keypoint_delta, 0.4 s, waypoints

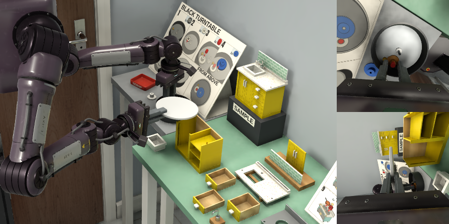R 12 980 1432, 76 11 64, -8 99 -7, 7. L 38 1105 1709, 0 100 0, -60 0 -80, 24. Base. Camera 1154, 2 56 83, 100 -3 0

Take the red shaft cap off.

R500500500499507500501493501 L500500500513500518486499483 B500500500
